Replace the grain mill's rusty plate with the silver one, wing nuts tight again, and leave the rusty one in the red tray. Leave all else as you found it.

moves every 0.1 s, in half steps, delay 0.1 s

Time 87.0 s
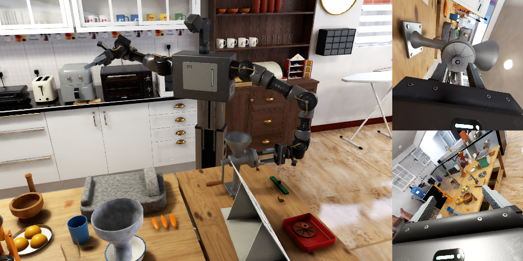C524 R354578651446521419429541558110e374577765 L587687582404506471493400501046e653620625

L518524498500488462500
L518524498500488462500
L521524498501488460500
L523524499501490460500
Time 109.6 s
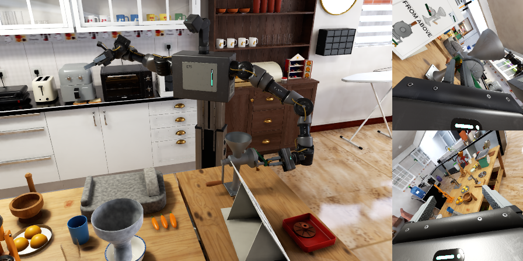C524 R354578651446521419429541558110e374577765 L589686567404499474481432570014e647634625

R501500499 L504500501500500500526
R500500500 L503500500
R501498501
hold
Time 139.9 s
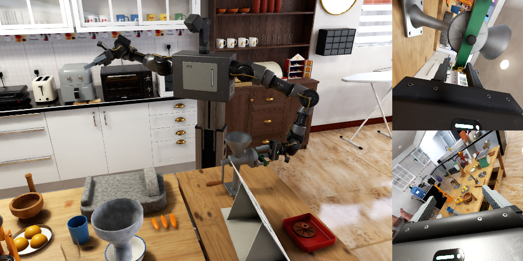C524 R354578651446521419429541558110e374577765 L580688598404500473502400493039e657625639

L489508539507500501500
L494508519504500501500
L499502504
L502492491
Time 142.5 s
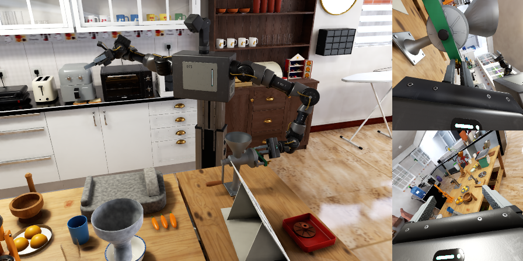C524 R354578651446521419429541558110e374577765 L580686599404500473483425563013e657623638

L500502500432500479500
L500502500432500479500
L501502499447500484500
L501502499464500489500
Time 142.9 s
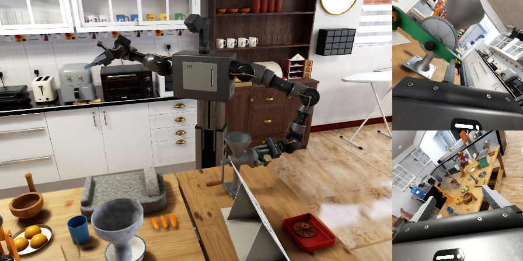C524 R354578651446521419429541558110e374577765 L580686599404500474476458588013e657622637

L501502499473500491500
L500500500504500501500
hold
hold
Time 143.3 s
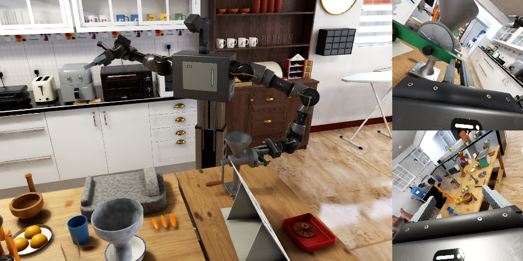C524 R354578651446521419429541558110e374577765 L580686599404500474475465590013e657622637

hold
hold
L500500500501500501521
hold
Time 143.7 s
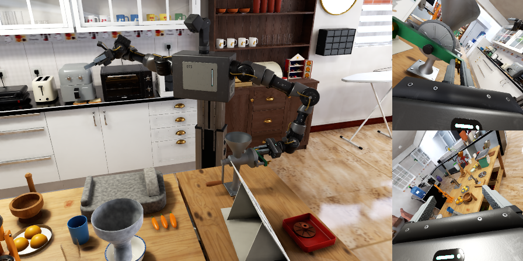C524 R354578651446521419429541558110e374577765 L580686599404499474476464590013e657623637

hold
hold
hold
hold
L504500501
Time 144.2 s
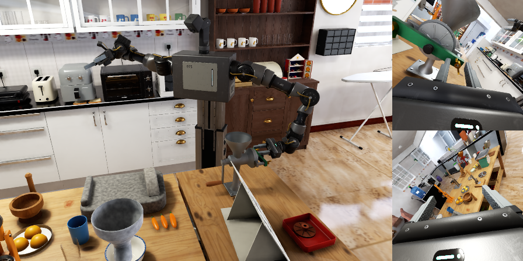C524 R354578651446521419429541558110e374577765 L580686599404499474476464590034e657623637

L526500507
L550500513500500500515
L568500521
L572500522500500500536
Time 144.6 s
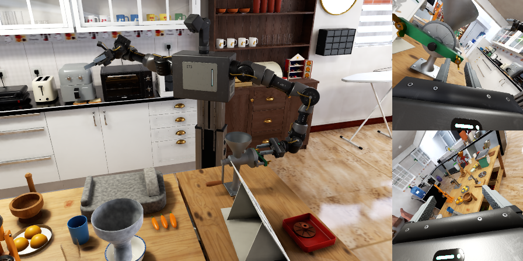C524 R354578651446521419429541558110e374577765 L588686601404499474476464590034e658622639

L575500522
L569500519
L543500512
L514500505
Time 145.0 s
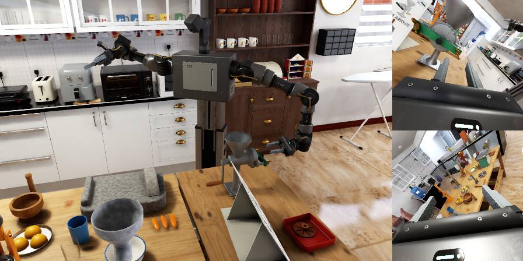C524 R354578651446521419429541558110e374577765 L601686605403500474476464590047e659624643

hold
hold
hold
hold
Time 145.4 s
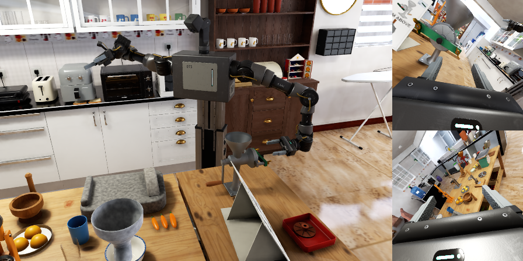C524 R354578651446521419429541558110e374577765 L601686605404499474476464590070e659625644

hold
hold
L500500500
hold
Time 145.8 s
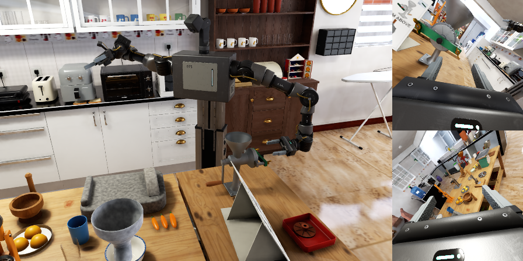C524 R354578651446521419429541558110e374577765 L601686605404499474476464590070e659625644

hold
hold
hold
hold
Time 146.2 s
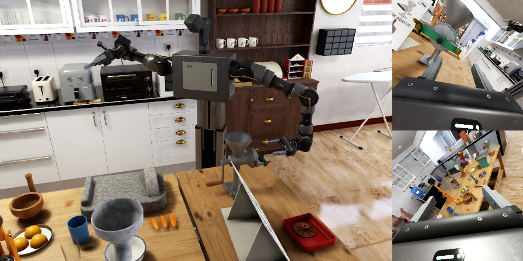C524 R354578651446521419429541558110e374577765 L601686605404499474476464590070e659625644

done
